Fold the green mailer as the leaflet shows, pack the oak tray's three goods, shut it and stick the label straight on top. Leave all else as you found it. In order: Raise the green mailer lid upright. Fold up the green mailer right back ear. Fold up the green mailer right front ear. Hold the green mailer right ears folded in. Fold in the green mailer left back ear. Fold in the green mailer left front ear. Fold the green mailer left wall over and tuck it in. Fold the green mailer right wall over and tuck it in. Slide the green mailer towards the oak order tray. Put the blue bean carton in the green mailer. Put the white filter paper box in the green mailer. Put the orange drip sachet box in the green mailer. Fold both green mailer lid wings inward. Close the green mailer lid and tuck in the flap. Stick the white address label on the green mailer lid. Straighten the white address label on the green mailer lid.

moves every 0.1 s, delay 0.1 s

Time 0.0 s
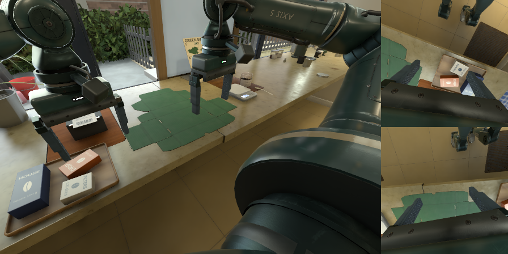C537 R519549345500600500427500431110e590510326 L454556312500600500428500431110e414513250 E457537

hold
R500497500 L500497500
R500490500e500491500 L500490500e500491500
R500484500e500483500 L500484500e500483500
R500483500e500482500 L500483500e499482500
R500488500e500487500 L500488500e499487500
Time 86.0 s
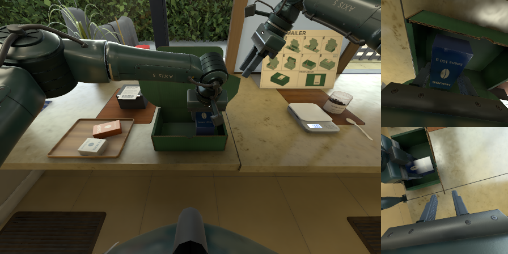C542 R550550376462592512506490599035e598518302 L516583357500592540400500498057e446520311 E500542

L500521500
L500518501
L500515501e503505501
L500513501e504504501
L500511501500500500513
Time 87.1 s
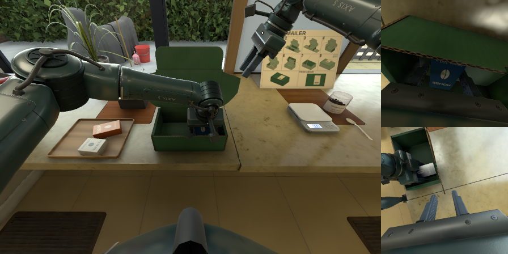C542 R550550376462592512506490599035e598518302 L515598358500592540400500498070e448527312 E500542

L500451498
L498450497
L496462496499500500503
L489475498498500500500
L480486498496500501506
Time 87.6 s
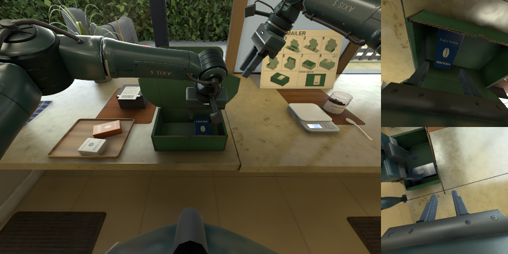C542 R550550376462592512506490599035e598518302 L515578356500592540400501498072e445517310 E500542

R500500500 L465494497493501501500
L453499496490501500505
L446501496489501500500
L444501495488501500506
L443501495488501500500
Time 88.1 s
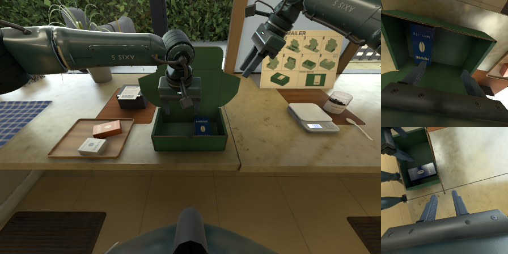C542 R550551376462592512506490599035e598518302 L494575354500596526400500500083e427517307 E500542

L442501495488501501505e463504485
L441501494488501501500e465504483
L442501493490501501500e467505482
L442502490492502500500e466506479
L443501487494502500500e465507475
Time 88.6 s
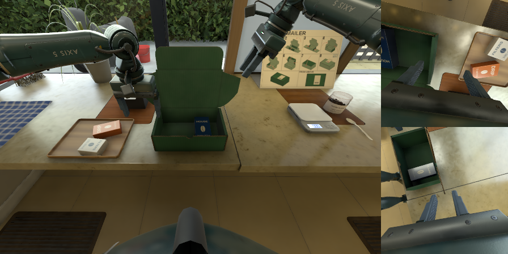C542 R550551376462592512506490599035e598518302 L462575351500600505400500502094e406520298 E500542

L444502483497502501500e465506471
L446503482499503501503e466505467
L449504482499503500500
L455506484500502500500
L466511488500502501500
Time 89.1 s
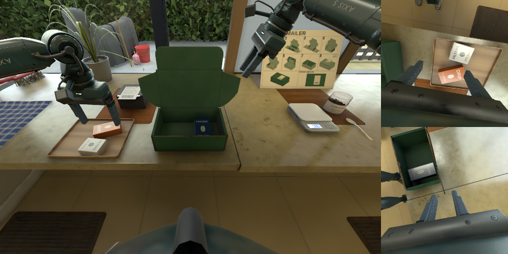C542 R550551376462592512506490599035e598518302 L431577341501600499400501507097e387524281 E500542

L480516493
L491521497
L497524499
L500515500500500500500
L501505500
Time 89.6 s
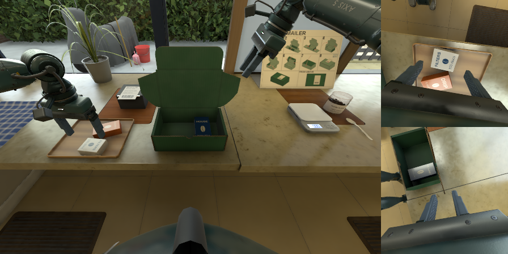C542 R550551376462592512506490599035e598518302 L420586337500600499400500509097e381529274 E500542

hold
hold
L500508499500501500500
L501516498500501500497
L501518499500501500500
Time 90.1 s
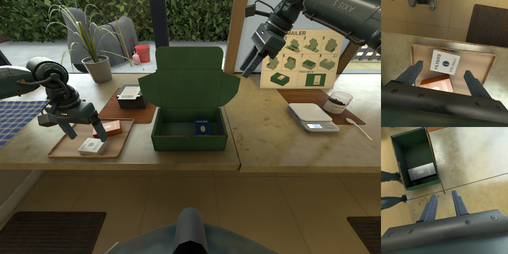C542 R550550376462592512506490599035e598518302 L421590337500600499401500510097e381530274 E500542

L500516500500501500497
L500515500
L500512499500500500497
L500507499
L500502500500500500497
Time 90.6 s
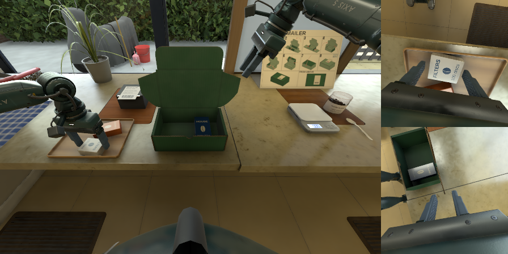C542 R550551376462592512506490599035e598518302 L421598337500600499401500511088e381533275 E500542

hold
L500500500500500500497
hold
L500500500500500500497
hold
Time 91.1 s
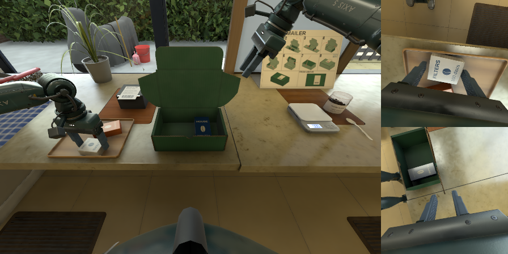C542 R550551376462592512506490599035e598518302 L421598337500600499401500511079e381533275 E500542

L500500500500500500497
hold
L500500500500500500497
hold
L500500500500500500497
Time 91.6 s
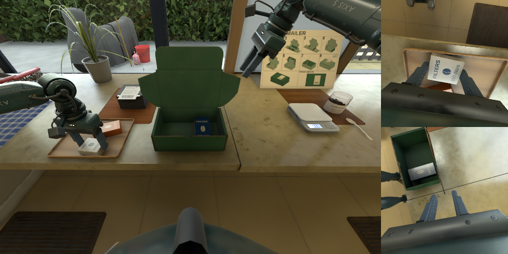C542 R550551376462592512506490599035e598518302 L421598337500600499401500511073e381533275 E500542

hold
L500500500500500500497
hold
L500500500500500500497
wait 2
L501477501e500489498
L502456502
L509458504500499500500
